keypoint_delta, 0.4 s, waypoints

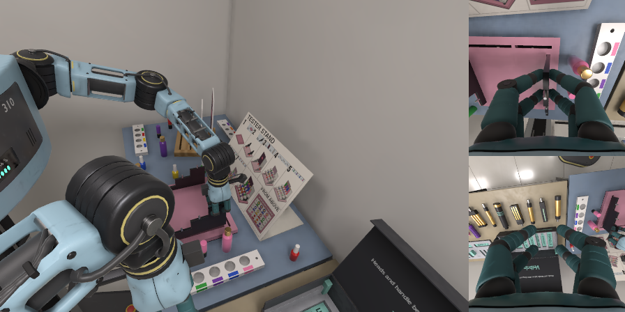R -53 392 161, 14 99 5, -29 0 96, 29, tips 19 -23 131, 19 23 131, -19 23 131, -19 -23 131. L -8 635 542, 2 100 7, 39 6 -92, 2, tips 19 8 130, 19 -9 130, -19 -9 130, -19 8 131. Base. Camera 767, 4 61 79, 100 -7 0

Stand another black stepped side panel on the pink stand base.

R500500501498500503501500495t500500500i500500500m500500500r500500500 L500509501499499503502500495t500481490i500530480m500529480r500470481 B500499500
